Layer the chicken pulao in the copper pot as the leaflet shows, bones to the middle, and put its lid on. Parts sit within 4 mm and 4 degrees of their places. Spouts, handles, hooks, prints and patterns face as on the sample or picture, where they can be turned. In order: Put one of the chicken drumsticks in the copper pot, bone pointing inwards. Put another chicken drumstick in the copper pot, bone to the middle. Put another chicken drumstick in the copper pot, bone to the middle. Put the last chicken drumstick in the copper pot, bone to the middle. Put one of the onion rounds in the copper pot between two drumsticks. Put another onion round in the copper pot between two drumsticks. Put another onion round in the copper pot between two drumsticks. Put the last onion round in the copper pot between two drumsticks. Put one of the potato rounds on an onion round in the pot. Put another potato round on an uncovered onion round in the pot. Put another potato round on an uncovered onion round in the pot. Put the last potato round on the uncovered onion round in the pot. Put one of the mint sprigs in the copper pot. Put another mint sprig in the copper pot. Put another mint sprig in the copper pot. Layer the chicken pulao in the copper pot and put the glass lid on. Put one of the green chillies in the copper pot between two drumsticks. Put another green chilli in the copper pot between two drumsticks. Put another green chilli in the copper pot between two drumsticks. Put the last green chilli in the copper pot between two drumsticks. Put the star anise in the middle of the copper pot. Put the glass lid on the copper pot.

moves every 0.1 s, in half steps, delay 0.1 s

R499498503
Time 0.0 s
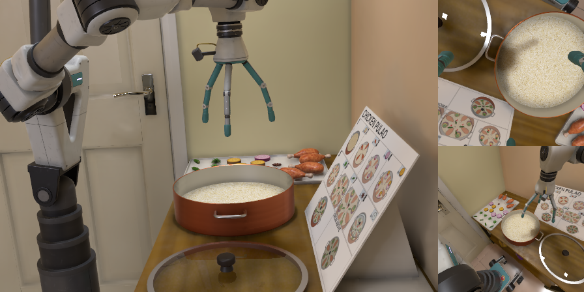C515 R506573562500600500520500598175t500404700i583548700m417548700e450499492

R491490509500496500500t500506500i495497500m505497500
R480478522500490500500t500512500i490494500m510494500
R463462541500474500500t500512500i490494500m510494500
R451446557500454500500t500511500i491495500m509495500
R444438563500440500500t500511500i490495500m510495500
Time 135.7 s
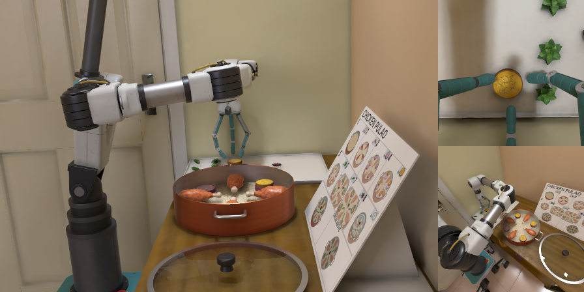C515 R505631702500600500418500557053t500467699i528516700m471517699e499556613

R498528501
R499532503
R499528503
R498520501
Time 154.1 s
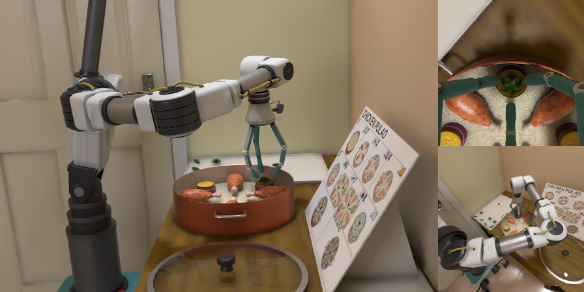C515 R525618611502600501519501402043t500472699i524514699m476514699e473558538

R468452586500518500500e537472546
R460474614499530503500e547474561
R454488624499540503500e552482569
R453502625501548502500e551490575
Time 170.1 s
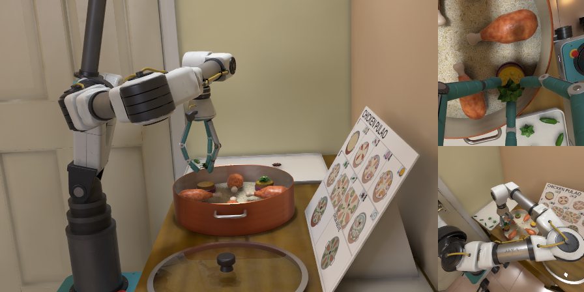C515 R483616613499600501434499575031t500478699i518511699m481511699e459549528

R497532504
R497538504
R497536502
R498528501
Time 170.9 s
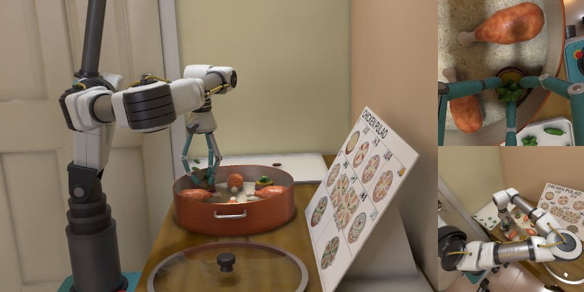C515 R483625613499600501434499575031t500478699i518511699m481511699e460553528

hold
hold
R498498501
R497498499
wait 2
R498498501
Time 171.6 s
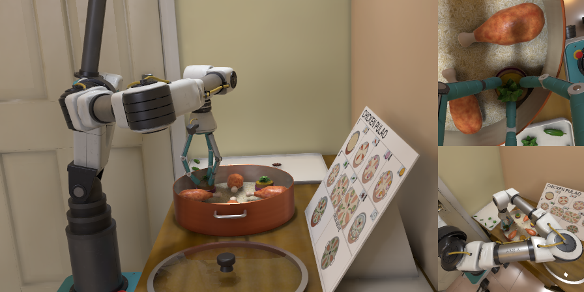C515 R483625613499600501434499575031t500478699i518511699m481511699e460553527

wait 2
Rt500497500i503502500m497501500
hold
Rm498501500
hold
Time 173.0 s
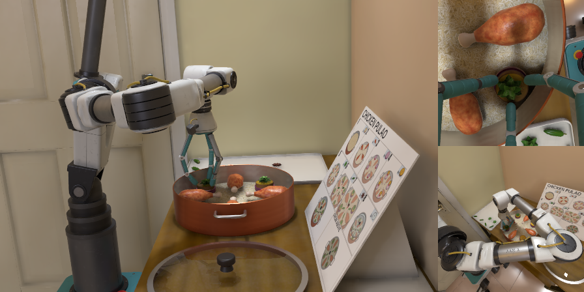C515 R483625613499600501434499575043t500472699i524514699m475514700e460553527

hold
hold
R501498502500496500500
R503500501500492500500
hold
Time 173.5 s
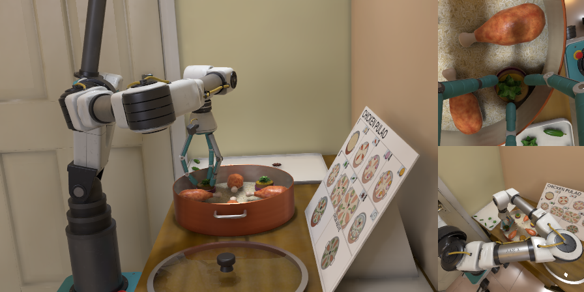C515 R484625613499600501433498574043t500472699i524514699m475514700e460553527

hold
hold
Rt500502500i498499500m503499500
Rt500504500i496498500m504498500
Ri496498500m504497500
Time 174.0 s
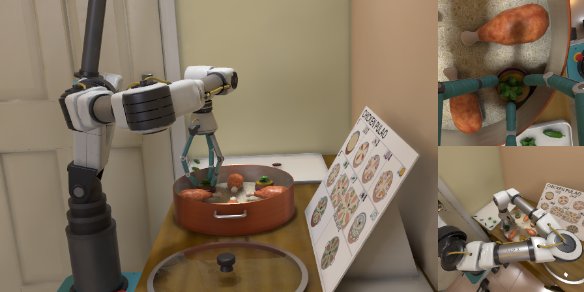C515 R484626613499600501432498573039t500474699i522513699m478513700e460554527

Rt500499500i500499500m500499500
Rt500501500i499499500m502499500
hold
Rt500501500
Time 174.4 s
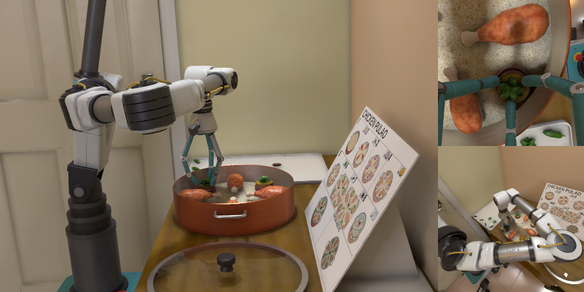C515 R484626613499600501432498573034t500476699i521512699m480511699e460554527

Ri498499500m502499500
Rt500501500
Rt500501500
Rm499500500
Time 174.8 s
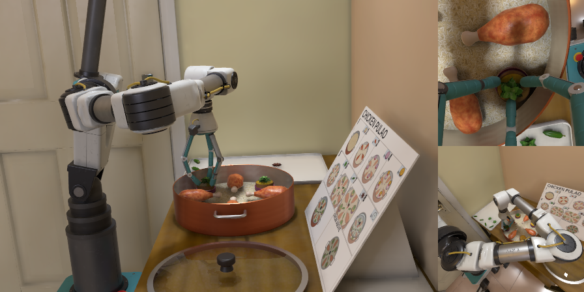C515 R484626613499600501432498573031t500477699i519511699m482510699e460554527

R498494501i499499500m501499500e493494495
R498490501
R497488504500502500500
R496486505500504500500t500501500i499500500
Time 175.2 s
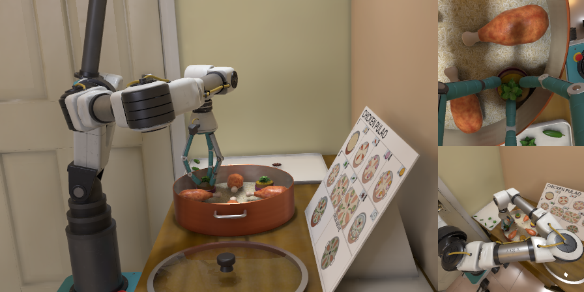C515 R484625613499600501432498573029t500477699i518510699m483510699e459552527

R494490506500506500500
R494492506500506500500
hold
hold
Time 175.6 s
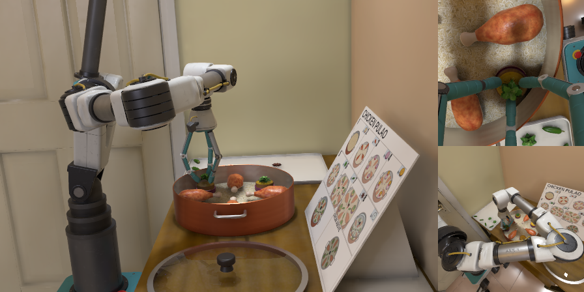C515 R483623613499600501434498575028t500478699i517510699m483510699e459552527

hold
R498504501500502500500
R497510502m500501500
R497510502
R497508504500502500500
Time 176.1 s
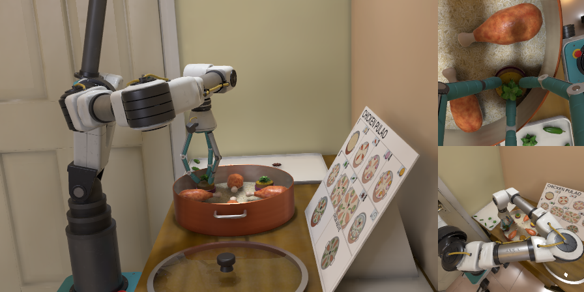C515 R483625613499600502435498576029t500478699i517510699m483510699e460552527

R499502503m499500500
hold
hold
Rm501500500
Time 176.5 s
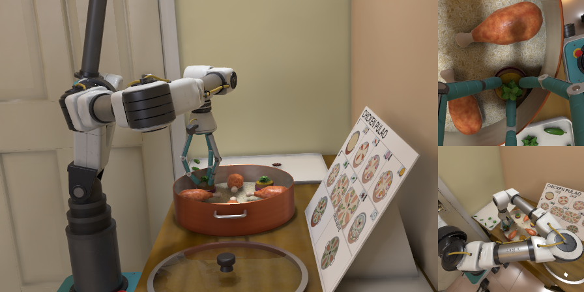C515 R483625613499600502435498576029t500478699i517510699m482510699e460553527

hold
hold
Ri501500500m499500500
Rt500498500i503502500m497501500
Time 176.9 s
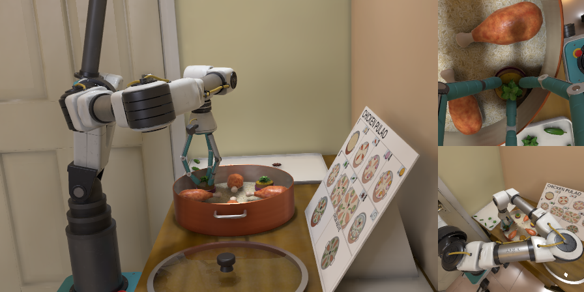C515 R483625613499600502435498576029t500478699i517510699m483510699e460553527

Rt500497500i504502500m495502500
hold
hold
hold
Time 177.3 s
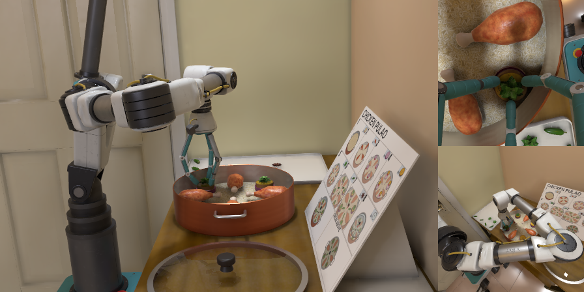C515 R483625613499600502435498576037t500475699i521512699m478512699e460553527

hold
Rt500497500i503502500m498502500
R498496501m497502500
hold
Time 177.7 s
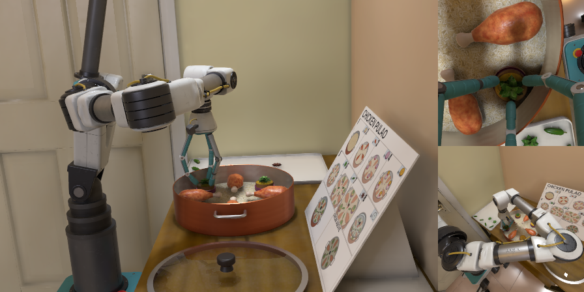C515 R483625613499600502435498576042t500473699i524514699m476514700e460553527

R498492501
R497484504
R498470505
R499452514
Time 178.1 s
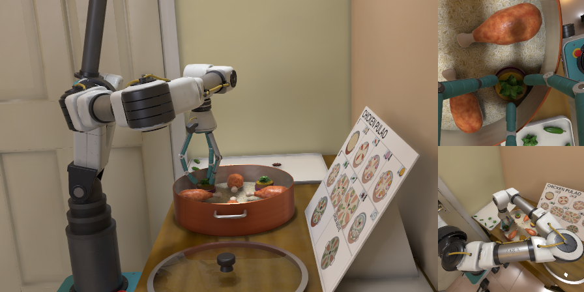C515 R483623613499600502435498576044t500472699i524514699m475514700e459552527

R499436528499498498500
R504436564499492498500
R505444600497488499500e578450583
R507464629497482499500
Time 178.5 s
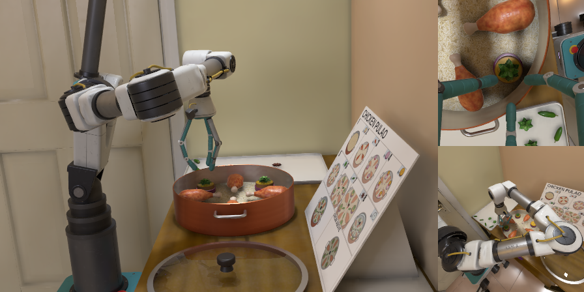C515 R484613622499600501433499574044t500472699i524514699m475514700e467545535

R508486638497480499500
R506516634497478499500
R507544624497480499500
R504570598499482498500
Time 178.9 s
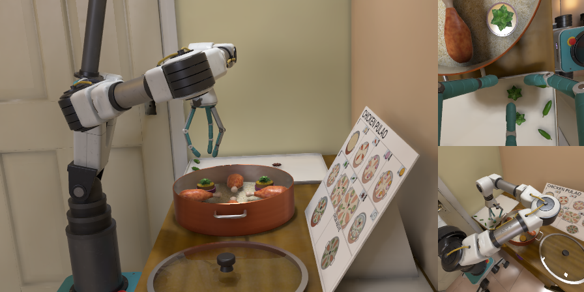C515 R485614645499600498424501565044t500472699i524514699m475514700e484541558

R501582568499484498500
R500578537501488497500
R499564519e513530516
R498542508502496499500
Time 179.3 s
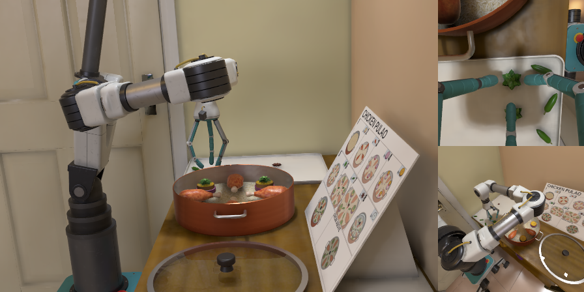C515 R486628654500600498419502559044t500472699i524514699m475514700e491547567

R497524504500498500500
R498512501
hold
hold
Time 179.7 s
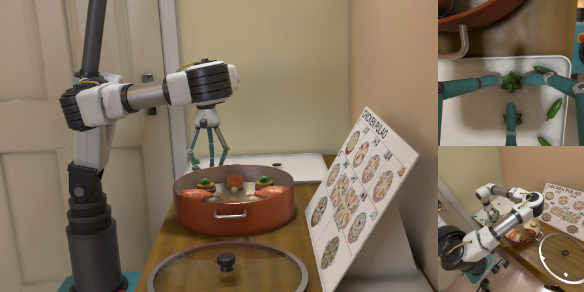C515 R486631654500600498419501558044t500472699i524514699m475514700e491549568

hold
R497506504
R497516504
R497526504500502500500
R497532502
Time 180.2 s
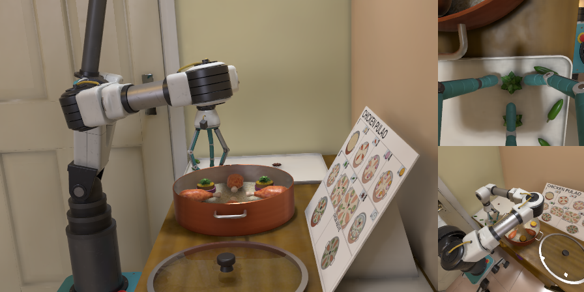C515 R486633654500600498419501558044t500472699i524514699m475514700e491550568

R497528502
R497518504
R497508504
hold
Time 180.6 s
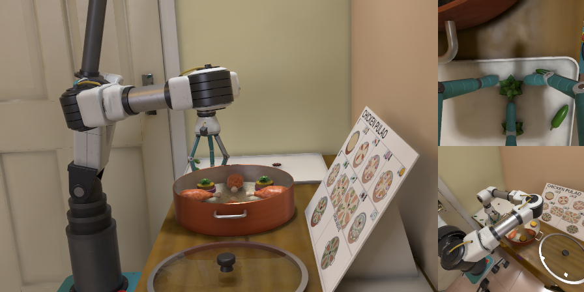C515 R486638654500600498419501559044t500472699i524514699m475514700e492552568

hold
hold
Rt500502500i498499500m502498500
Rt500504500i496498500m504497500
Rm504498500
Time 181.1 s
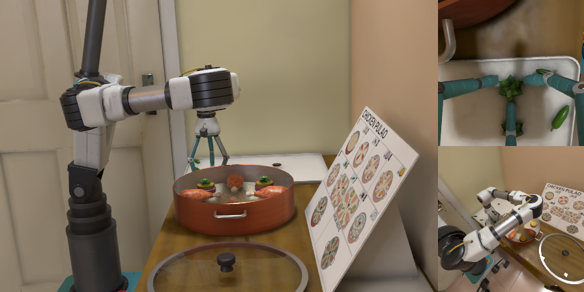C515 R486638654500600498419501559039t500474699i522513699m477513700e492553568

Rt500504500i497498500m504498500
Rt500501500i499499500
Rt500501500i499499500
Ri499499500m502499500
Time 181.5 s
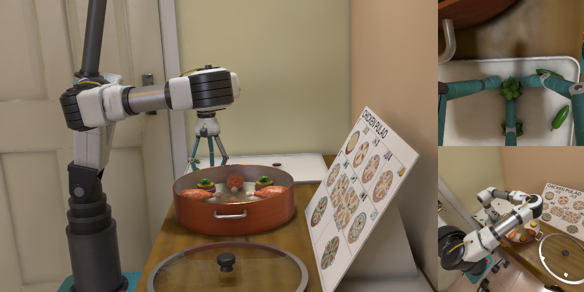C515 R486638654500600498419501559032t500477699i520511699m481511699e492553568

hold
hold
Rt500501500i499500500
hold
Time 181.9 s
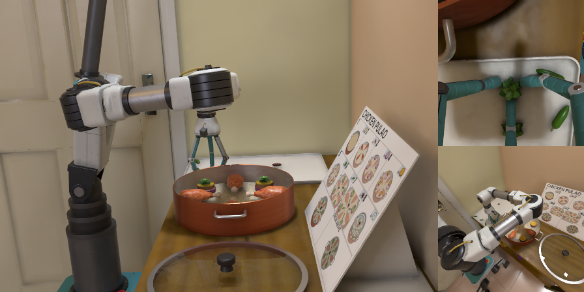C515 R486638654500600498419501559030t500478699i519511699m482510699e492553568

R498492501
R498482501i499499500
R498466501
R499450498
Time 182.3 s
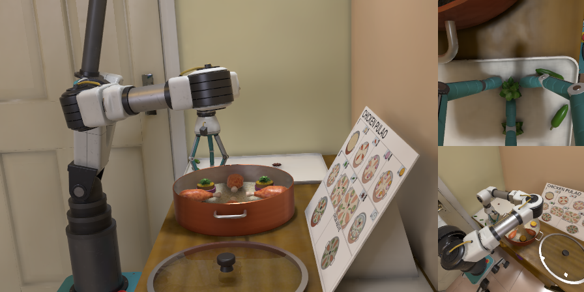C515 R486636654500600498419501559029t500478699i518510699m482510699e492551568

R499432489500504500500t500501500
R496418472500508500500
R493412447500516500500
R492416420500524500500
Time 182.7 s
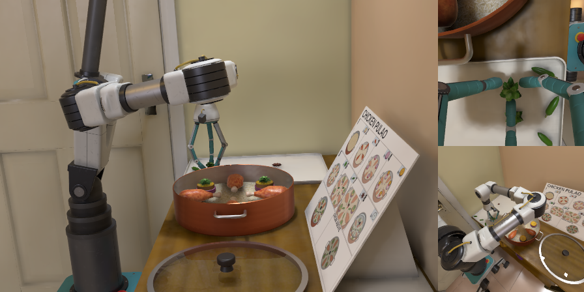C515 R486623650500600498422501562028t500479699i518510699m482510699e488545563

R491428397500532500500e426472392
R489444382498536501500e414484383
R490460375498538501500e403498380
R489472373498538501500
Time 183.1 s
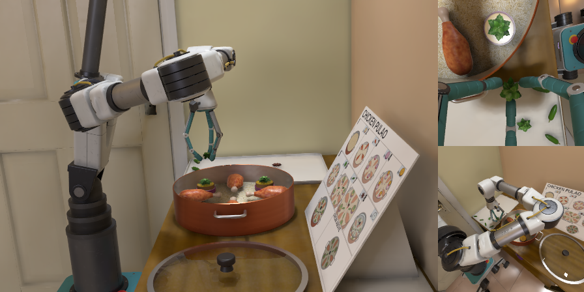C515 R484613630500600499436501577028t500479699i518510699m482510699e474541543

R488482372498538501500
R490488371498538501500
R490494371498538501500
R490500371498536501500
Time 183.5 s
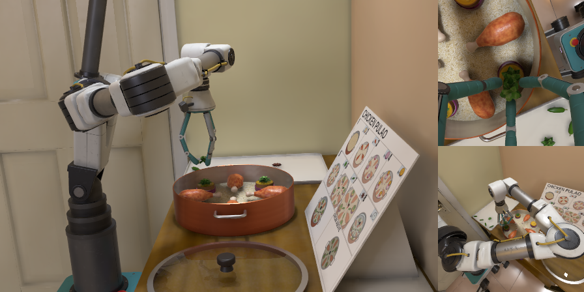C515 R483610607499600499455501590028t500479699i518510699m482510699e454546525

R490506371498536501500e369542424
R489510373498536501500e371544437
R489514382497530499500e378540449
R490516396498522501500
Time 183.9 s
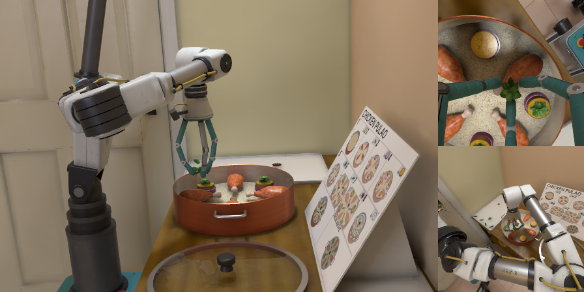C515 R481612585499600499475500597028t500479699i518510699m482510699e432553514

R493516417497512499500
R495514438
R496512461
R497508479500502500500
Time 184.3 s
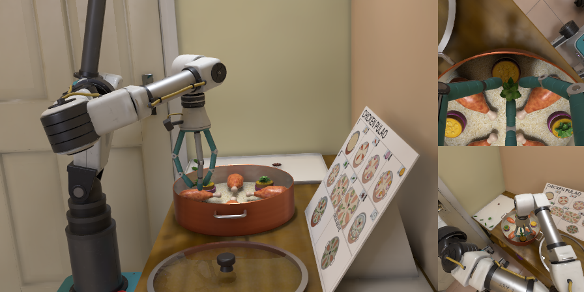C515 R480615572499600499480501598028t500479699i518510699m482510699e421558510

hold
hold
hold
hold
hold
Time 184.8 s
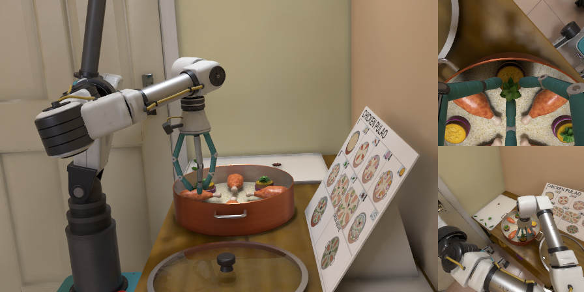C515 R480616571499600499481500598028t500479699i518510699m482510699e419559510

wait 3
R499506503
R497518504
R497530504
R497538504
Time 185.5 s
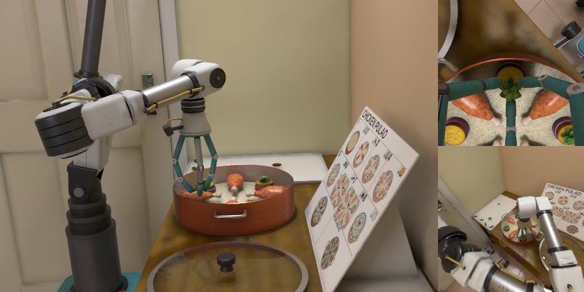C515 R480619571499600499481501598028t500479699i518510699m482510699e419559510

R497536504
R499528503
R499518503
R499510503
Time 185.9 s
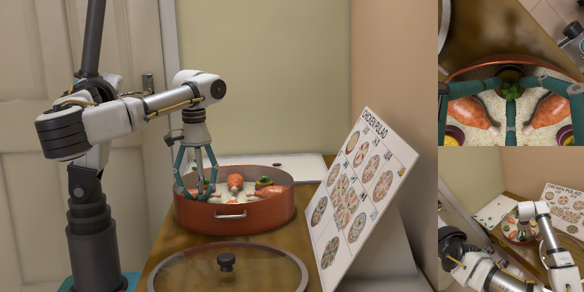C515 R480624571499600499481500598028t500479699i518510699m482510699e419561510

hold
hold
R498498501
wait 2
Rt500499500i501501500
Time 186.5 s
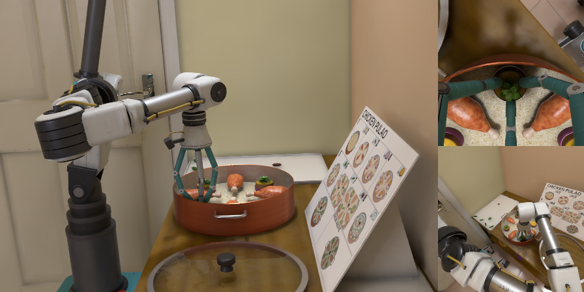C515 R480625571499600499481500598028t500479699i518510699m482510699e419561510

Rt500498500i502501500m498501500
Rt500497500i503502500m497502500
Rt500497500i503502500m496502500
hold
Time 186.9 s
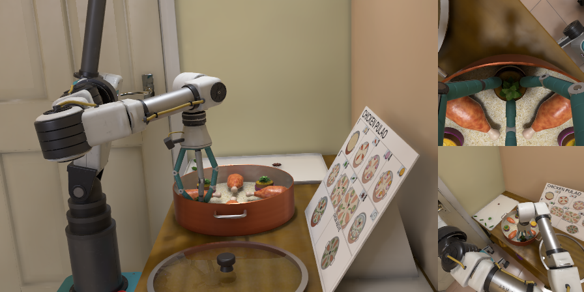C515 R480625571499600499481500598034t500477699i520511699m480511700e419561510

hold
hold
hold
Rt500497500i503502500m498502500
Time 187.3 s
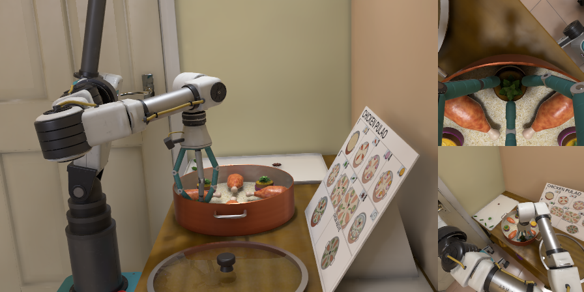C515 R480625571499600499481500598037t500475699i521512699m478512700e419561510

R499496503m497502500
R499494503
R499492503
R497484502
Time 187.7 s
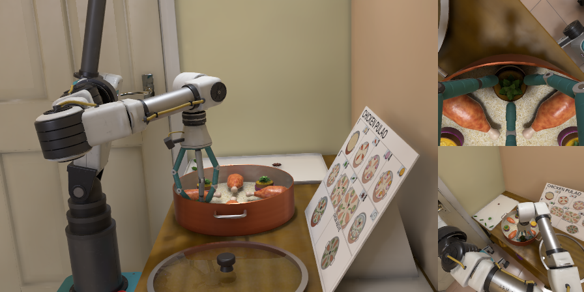C515 R480625571499600499481500598043t500472699i524514699m475514700e419561510

R497470504
R498450508
R499432519
R502432554498494501500
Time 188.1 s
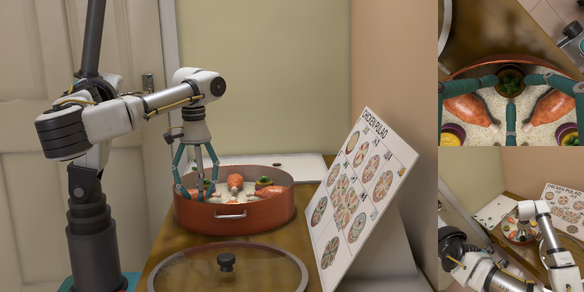C515 R480619572499600499481500598044t500472699i524514699m475514700e420559510

R504440589498488501500e581454522
R506458618498480501500
R507472631500474500500
R507486636500468500500
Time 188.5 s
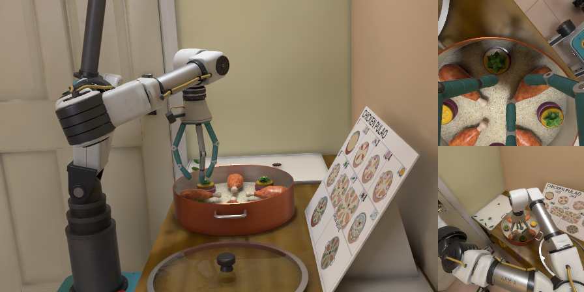C515 R481610586499600498474501596044t500472699i524514699m475514700e438551516

R507494636502466499500
R507502636502464499500e615466575
R506506634502464499500
R507510636500464500500
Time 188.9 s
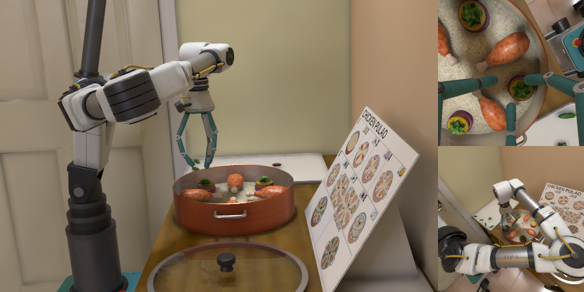C515 R483610610499600498454502589044t500472699i524514699m475514700e460544530

R506514634500464500500
R506518634500464500500
R506522634502464499500e588494609
R505526632503466501500e579500614
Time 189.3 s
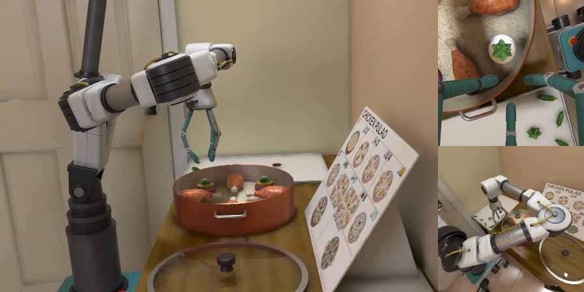C515 R485612633499600497436502577044t500472699i524514699m475514700e479541550

R507530631503466501500e570504614
R507536629502466499500
R507544624502468499500
R504550610502474499500
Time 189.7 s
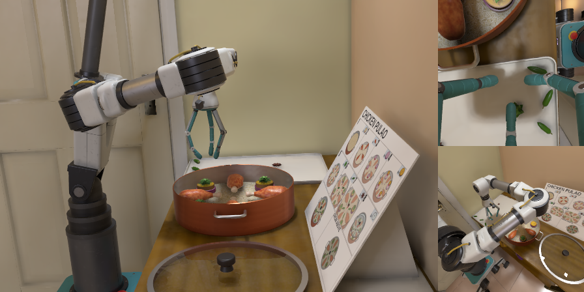C515 R486618655500600497422501562044t500472699i524514699m475514700e491542572

R503554592502482499500
R503552567502488499500
R502546545
R499534523
